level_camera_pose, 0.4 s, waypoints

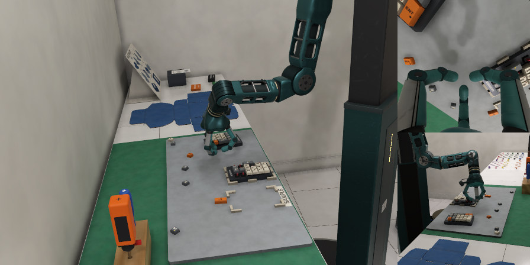R 10 603 1219, 1 100 -1, 48 -1 -88, 25, tips 0 -21 136, 18 10 137, -18 10 136. Base. Camera 663, -4 39 92, 100 9 0
R503651555501600499548499412025t500500500i500500500m500500500 B500500500

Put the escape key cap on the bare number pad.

R476654577500600500546500411025t500500501
